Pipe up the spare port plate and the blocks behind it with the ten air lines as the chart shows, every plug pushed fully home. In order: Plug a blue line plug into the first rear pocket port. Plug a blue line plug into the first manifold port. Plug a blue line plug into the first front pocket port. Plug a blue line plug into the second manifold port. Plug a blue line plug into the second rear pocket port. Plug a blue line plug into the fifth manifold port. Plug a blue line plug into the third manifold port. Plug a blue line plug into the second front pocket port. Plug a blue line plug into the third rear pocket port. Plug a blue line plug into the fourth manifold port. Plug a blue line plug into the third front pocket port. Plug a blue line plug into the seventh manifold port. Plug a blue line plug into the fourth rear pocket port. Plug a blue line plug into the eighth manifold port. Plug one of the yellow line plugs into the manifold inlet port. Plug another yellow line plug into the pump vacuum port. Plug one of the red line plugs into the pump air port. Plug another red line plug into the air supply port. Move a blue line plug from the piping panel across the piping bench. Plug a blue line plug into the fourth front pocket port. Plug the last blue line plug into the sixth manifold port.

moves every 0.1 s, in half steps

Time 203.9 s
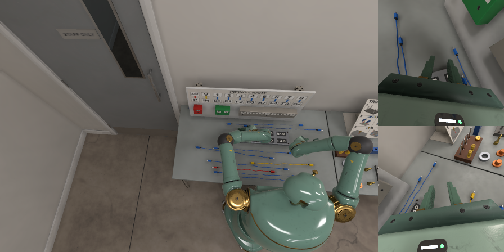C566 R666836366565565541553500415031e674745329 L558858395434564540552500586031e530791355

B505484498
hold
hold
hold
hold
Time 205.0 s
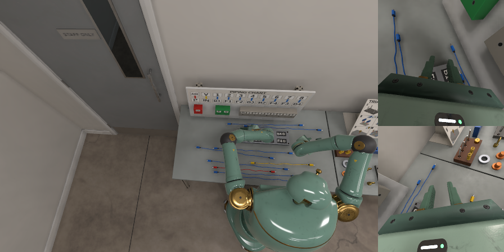C566 R669836366565564541553500415031e678745330 L561858396434564540552500585031e534791356

hold
hold
R499512517e510524513
R496526538e519552527
R495540559e527576536
R492548572e531598539
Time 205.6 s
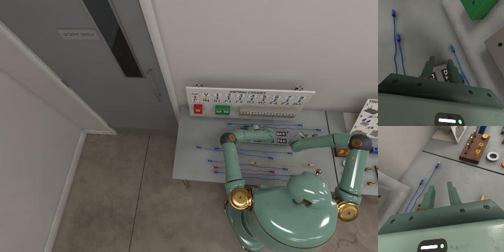C566 R668843376565565540553499415031e681755335 L561858396434564540552500585031e534791356

R490554578e530616536 Le500498500
R492556579e521620529
R494554579e501600521
R493554578e479578517
R491552574
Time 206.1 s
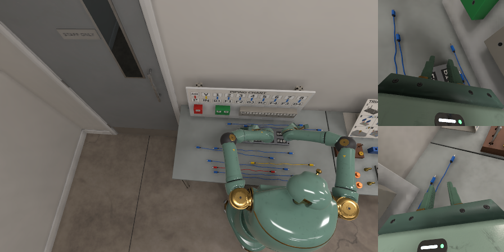C566 R666858398566565539552499415031e683783342 L561858396434564540552500585031e535791356

R491550564
R494544541
R497534518
R496520505
R497510500
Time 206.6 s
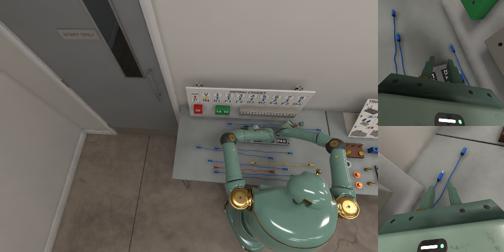C566 R665867405565564540553500415031e677794344 L561858396434564540552500585031e535791356

hold
R500500500
hold
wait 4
R500498497
hold
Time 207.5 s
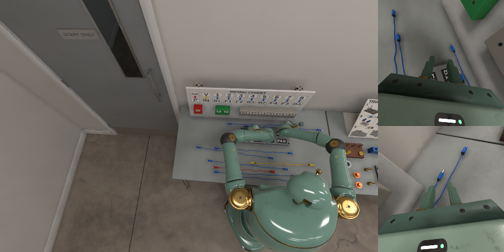C566 R665868405565565540553500415031e677794344 L561858396434564540552500585031e535791356

R501498498
hold
hold
R513508510504504495500 L488514519498502499500
R528518522507508488500 L477530543500506497500
R541528532508508486500e481552498 L465544561498508496500
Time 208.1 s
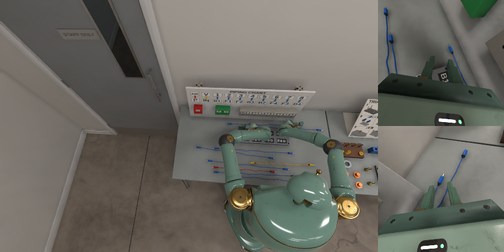C566 R669870409570560540550500413031e675798344 L558862402436565541554500584031e532795355

R546532533508508486500e482560494 L458552574496510495500
R542530525507506491500 L457556578498510496500
R526526515 L458554571498510496500
R515516507501500498500 L462546552
R504508501 L471536531
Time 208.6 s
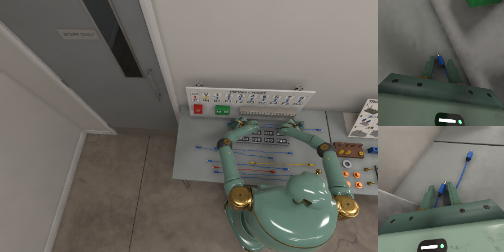C566 R677877414575554539546500411031e671808342 L547876420441568542559501581031e530807353

L485522513
R498502499 L495510504
L500504500
R498502499500500500469 L500504500501502498469
hold
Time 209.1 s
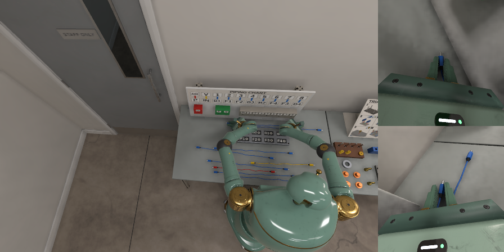C566 R677877414575554539546500411013e671809342 L546878420442568544560499580013e530809353

hold
hold
R502502497 L498500499
R499490479 L506484482
R493476457499500502500 L512464461
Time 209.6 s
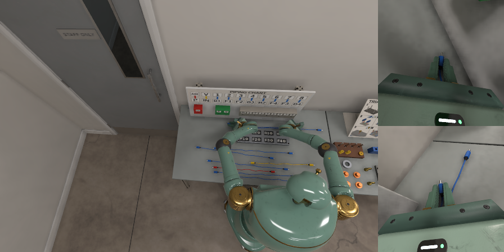C566 R676876411574554539547500412013e673807342 L547876418442568544560499580013e529808353

R485458438500502503500 L521440443499508502500
R471452427499506507500 L526428434499520502500e456448499
R446458443498510522500 L522430439499534502500
R423468466496516538500 L516438449500546500500
R411476484496520545500e485470506 L513444457500554500500
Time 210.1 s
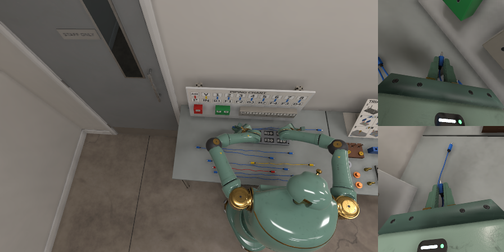C566 R662866397565569533538508408013e681796343 L553859403458568559581499558013e514796351

R406480493496520548500 L513444457502556501500
R407482496496520548500 L513444457502554501500
R408482497498520549500 L516444457500554500500
R406482498496518550500 L517446455499556502500
R407480499498518549500 L516448457502554501500
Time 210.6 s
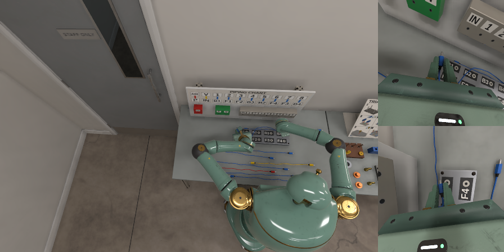C566 R637861397533592521514517402013e676793344 L557845391492568573599500511013e494789340

R409480500498518549500 L513458464500544500500
R408478502498520549500 L511468473500532500500
R408478502498520549500 L507482485500518500500
R406478501498518549500
R408478502498518549500 L500498500
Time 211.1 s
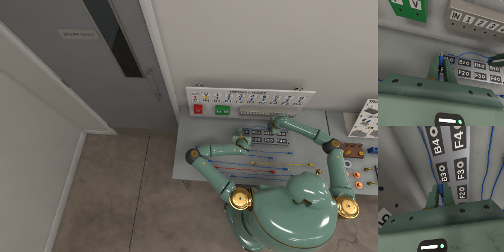C566 R611856397492598515489514402013e673795344 L559839387507568573600500491013e486787332

R408476502498520549500
R409474500499520550500
R409476503499518547500e494522498
R414494504500516543500e484528498
R421516507499514537500
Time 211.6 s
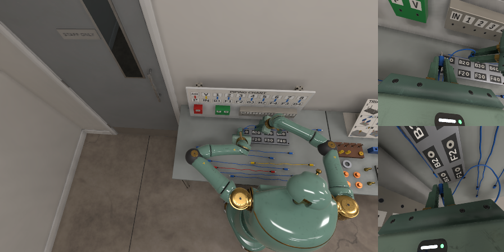C566 R587852398455588518468503405013e670801344 L559839387507568573600500491013e486787332

R441538508500510523500
R464552507501504508500
R478550506
R486542505502500501500
R493526502
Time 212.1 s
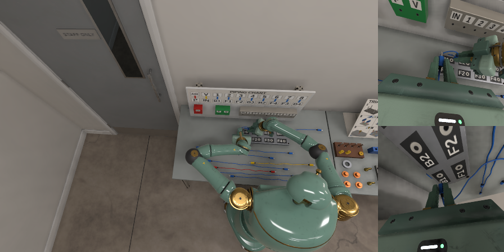C566 R578863400449584519466500406013e661810342 L559839387507568573600500491013e486787332

R497512500
hold
hold
hold
hold
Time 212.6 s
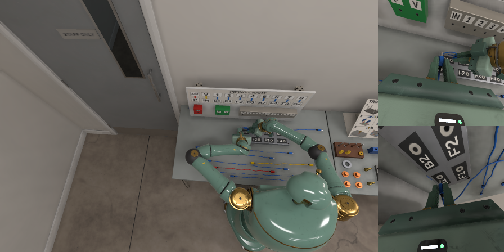C566 R578864400449584519465500406013e660811342 L559839387507568573600500491013e486787332

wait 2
R498500499
R496502499
R496506499
R498508499
R501510498
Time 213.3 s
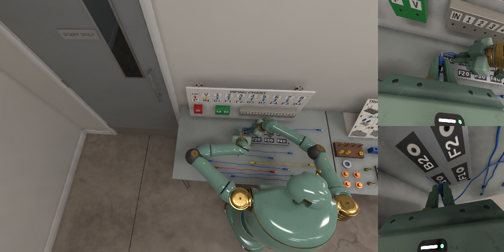C566 R577866400449584519466500406013e659812342 L559839387507568573600500491013e486787332

R501510498
R500510500
R500510500
R500510497
R501512498
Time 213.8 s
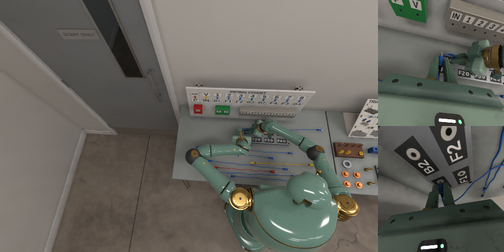C566 R577869400449584519465500406013e659813341 L559839387507568573600500491013e486787332

R501514498
R501514498
R501516498
R501520498
R501522498
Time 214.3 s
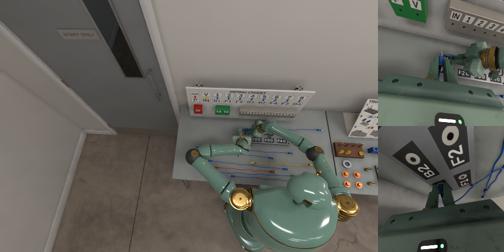C566 R577871400448583520465500406013e659815341 L559839387507568573600500491013e486787332

R501520498
R501522498
R499500502500500500500
hold
hold
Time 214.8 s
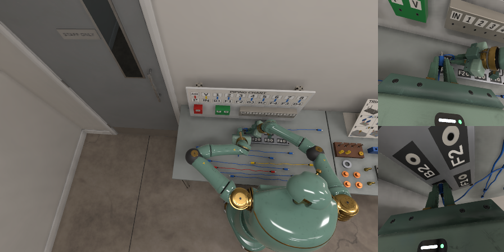C566 R577871400448583519466500406013e659815341 L559839387507568573600500491013e486787332

hold
hold
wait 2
R499500502500500500515
R499500502500500500510
hold
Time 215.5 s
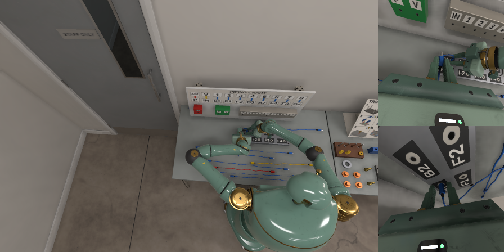C566 R577871400448583519466500406023e658815341 L559839387507568573600500491013e486787332

hold
R504496498 L503500500
R515480494 L518502506
R527460491 L536504515
R549446485501498496500 L556508526
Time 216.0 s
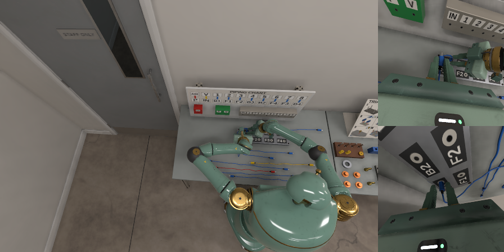C566 R580867399448583520466501406023e664814341 L562840389507568573600500491013e489787336

R569444483503496487500 L566510533
R591462484502492474500 L558508542
R604484487503488464500 L545506550
R608496488503486460500e548456500 L527506554
R610500489503486460500e542456497 L514504554
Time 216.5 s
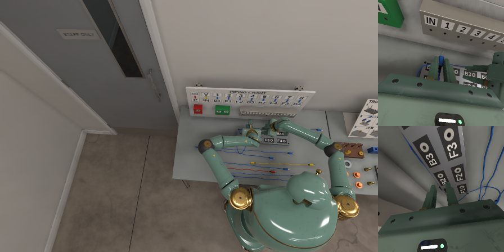C566 R605859396468593520475512404023e681803342 L576843401506569572600500491013e504788346

R611500490502488458500 L506500545
R613500488500488457500 L502500534
R613500488499488459500 L500500520
R613498488499488459500 L500500510
R611498490496488459500 L500498503
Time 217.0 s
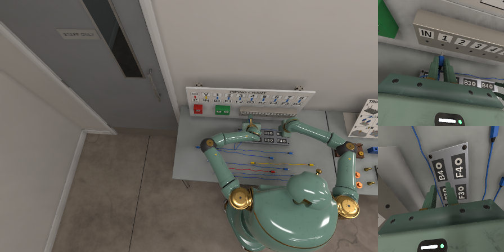C566 R635859393502598520492520402023e691794339 L577843409507568573600500491013e506789347

R612500493495490458500
R614502497495490458500
R613504501493490459500
R612504508493492459500
R611506513492492458503
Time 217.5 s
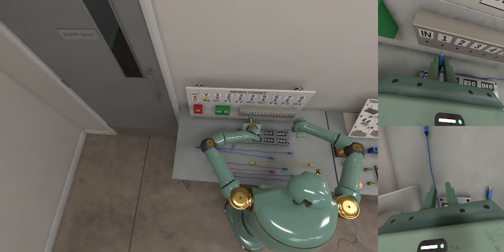C566 R665860393536592517508516402023e697791337 L577843409507568573600500491013e506789347

R609508519491492460500
R607510522491492460500
R601514523489492461500
R590516521491494465500
R560526514496496476500
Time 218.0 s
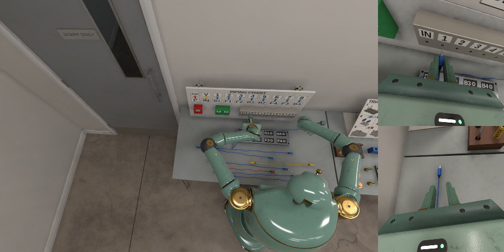C566 R692863399564576513518502402026e697796337 L577843409507568573600500491013e506789347

R531532506500498487500
R510520503499498494500
R502506501
hold
hold
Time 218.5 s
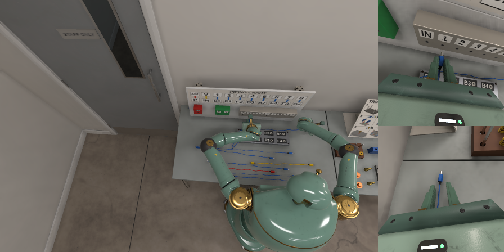C566 R696868400568572513519500402026e695799337 L577843409507568573600500491013e506789347

hold
R501498498
L499498502
L498496503
L496496505
L498498506
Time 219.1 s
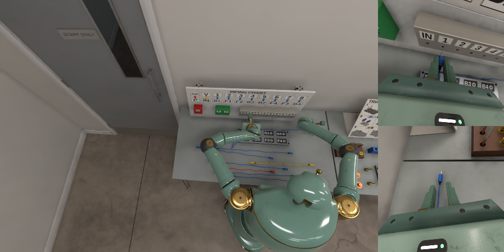C566 R696868400568572513519500402026e695799337 L576843410507568573600500491013e506789347

L501498508
L501498508
L501498508
L500500510
L500500510
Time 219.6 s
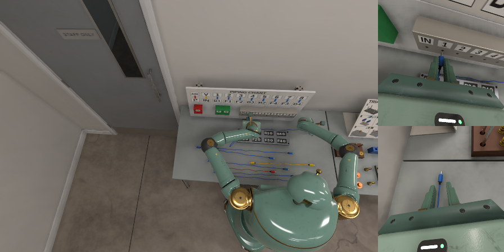C566 R696868400568572513519500402026e695799337 L577843413507568573600500491013e507789348

L501498508
L501498508
L501498508
L501498508
L501498511
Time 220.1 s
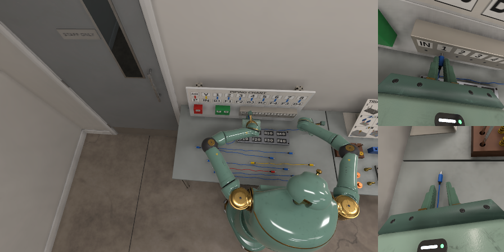C566 R696868400568572513519500402026e695799337 L577843415507569572600500491013e508789348

L502498514
L500500513
L501500516
L501500518
L503500520
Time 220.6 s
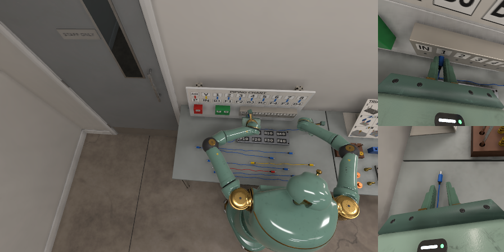C566 R696868400568572513519500402026e695799337 L577843417507569572600500491013e509789349

L501500518
L502500501
L502500501503500500500
L502500501
hold
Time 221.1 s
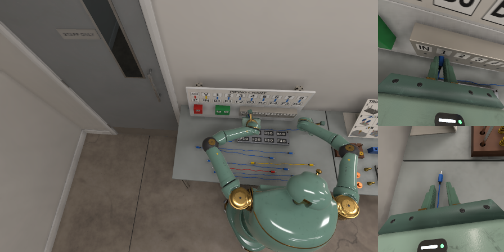C566 R696868400568572513519500402026e695799337 L577843417506569572600500491013e509789349

hold
hold
R515506504
R529514508
R543526510500502500500
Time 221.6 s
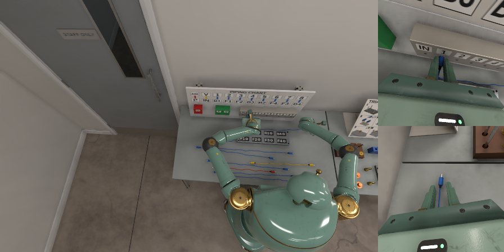C566 R701870401568572513518500402026e696800337 L577843417506569572600500491013e509789349

R544532511
R531532509
R515528504
R504520501
R502512501502500501474 L502500501503500500515
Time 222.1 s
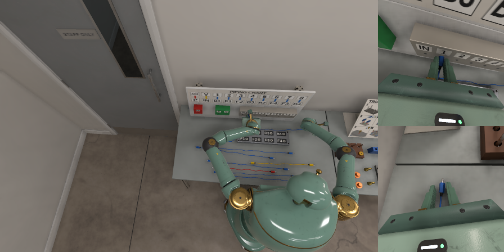C566 R706877403568572512518500402025e694806336 L577843417506569572600500491014e509789349

R500506500 L502500501503500500509
hold
hold
R500498497 L500496497
R495476496 L498482483
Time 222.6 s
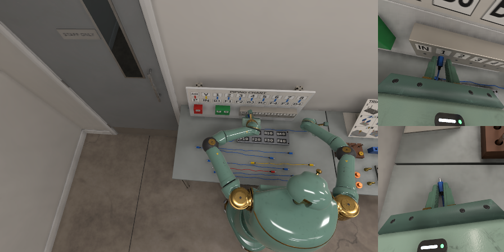C566 R706877403568572512518500402013e695806336 L577842417506568573600500491022e509789349

R489448494 L497468465
R479426484 L502468448498488499500
R474418472e526444495 L508478443497474498500
R472424461 L517502455496462499500
R472432451 L522528472496454499500
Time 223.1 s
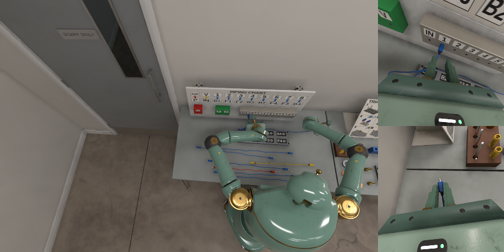C566 R700858396568572514519501402013e702794334 L579838405492569572599499512022e512785350

R472436445 L525542481496450499500
R470436444 L526544482497450498503
R470436444 L526546482497450498500
R470436444 L525546481496450499500
R470436444 L525544481496450499500
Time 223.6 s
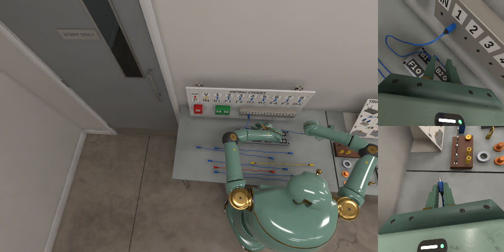C566 R692840381568572514519501402013e707779330 L586851401462572558583499556025e537788356

R469436446 L527544481497450498500
R469436446 L527548478497452498500
R470436444 L526548480497456498500
R470436444 L517546488497470498500
R470438447 L508540493498486499500
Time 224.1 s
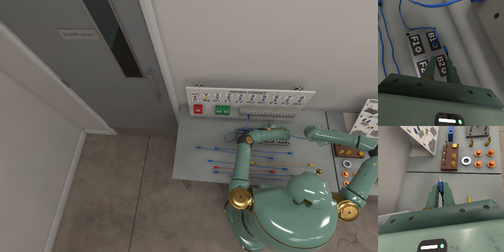C566 R684824367568572514519501402013e706761326 L592864397444574538556500583025e558796354

R474446455 L501524496
R481458465
R490476480498502499500
R496492492
hold
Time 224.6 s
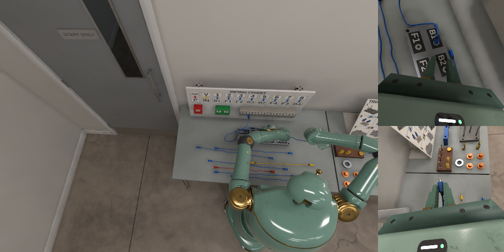C566 R680816360569572513518500402013e703751322 L592866396444574538555499583025e559798354

L500500500
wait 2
R497500500
L498498499
R498498499
hold
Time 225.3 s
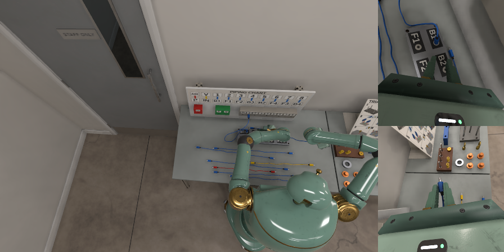C566 R680816361569572512518500402013e703751322 L592866396444574538556499583025e559798354

hold
hold
B500498500
B500491500
B500481500
B500471501
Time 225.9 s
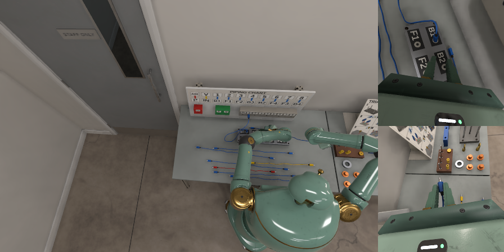C566 R683816360569571512518500402013e707751322 L595866396445574538556499583025e563798353

B500463501
B500456500
L501498498 B500451500
B500448501
B499448501
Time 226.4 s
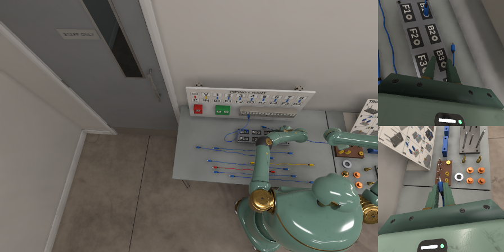C566 R708816358569572513518500402013e731751320 L620866394444574538555499583025e587798351

B499449500
B500452500
B500458501
B500465500
B500474500
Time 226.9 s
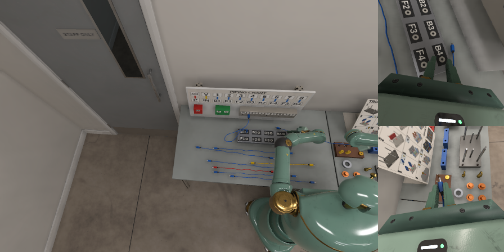C566 R733817356568572513518500402013e755751318 L644866391444574537555500583025e611798349

B500484500
hold
B500498500
hold
B500498500
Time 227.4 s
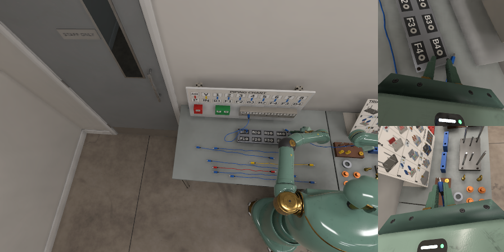C566 R736816356569572513518500402013e759751317 L648866391444574537555499583025e616798348

B500497500
B500496500
B500495500
B500494500
B500494500
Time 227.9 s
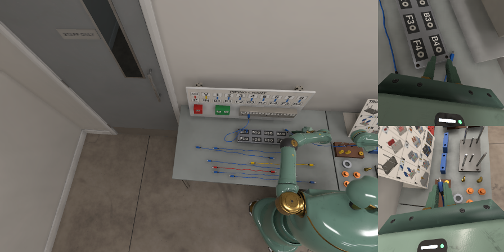C566 R739816355569572513518500402013e762751317 L651866391444574537555499583025e618798348

B500493500
B500492500
B500492501
B500491500
B500490500
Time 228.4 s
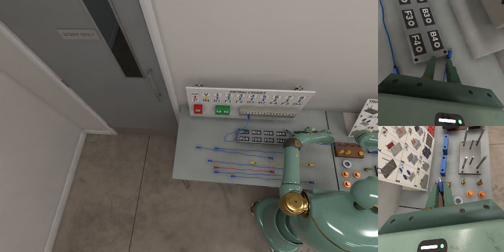C566 R743816355569572513518500402013e766751317 L655866390444574537555499583025e623798348

B500490500
B500490500
B500489500
B500489500
B500490500
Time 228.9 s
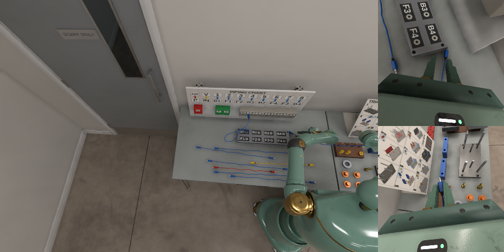C566 R749816355569572513518500402013e772751316 L661866390444574537555499583025e628798347

B500490500
B500489500
B500489500
B500490500
B500490501
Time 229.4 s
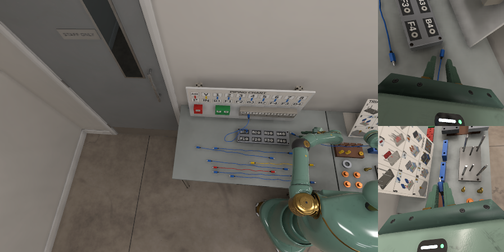C566 R755816354568572513518500402013e777751316 L667866389444574537555499583025e634798347

B500491501
B500491500
B500491500
B500492500
B500493500
